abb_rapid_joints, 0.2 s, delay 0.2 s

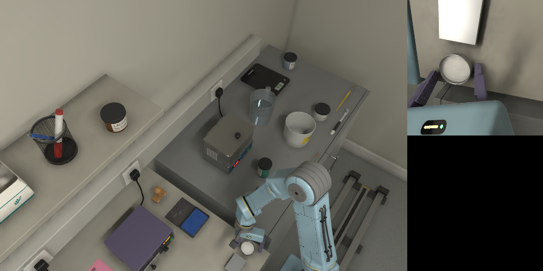R joints 29 23 21 140 12 37 31, 351 8 865, -14 35 -93, 93 37 0, 72. Torso joints 464. Camera 169 461 2176, 37 -47 -80, -79 -61 0
MoveAbsJ [28.7,23.1,21.4,140.0,12.0,36.5,31.3], vmax, fine, tool0;
g_MoveTo 72.0;
Set_torso [463.9];

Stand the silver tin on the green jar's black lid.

MoveAbsJ [28.6,22.5,21.8,140.8,12.7,36.1,31.4], vmax, fine, tool0;
